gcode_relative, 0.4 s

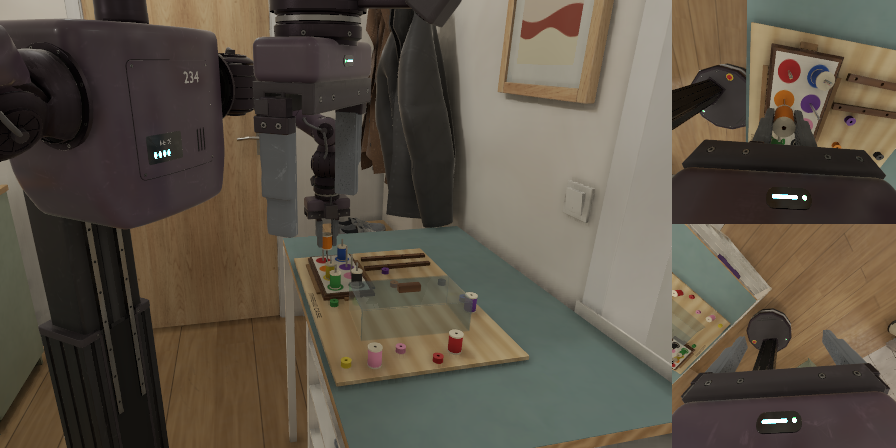R 465 -212 451, 0 0 -100, 0 -100 0, 110. L 154 491 104, 0 0 -100, 77 64 0, 27. Base. Camera 623 -545 559, -37 87 -34, 92 40 1

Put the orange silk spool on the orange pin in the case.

T2 G91 G1 X0.1 Y0.0 Z-7.9 A0.0 B0.0 C0.0 S0.0
